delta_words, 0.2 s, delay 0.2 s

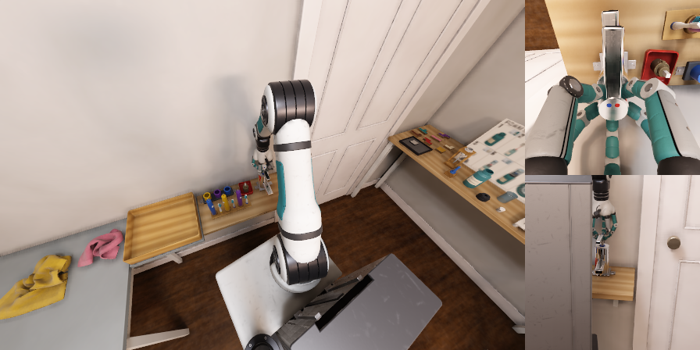R 6 728 642, 2 100 4, -81 -1 59, 32, tips 0 -24 145, 24 -6 146, 15 19 145, -14 19 145, -21 -7 145. Camera 900, 0 78 63, 100 0 0

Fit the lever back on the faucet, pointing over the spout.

R right 1 down 3 away 2 ccw 1 close 15t500525484i462508472m477472474r525472474l532513476
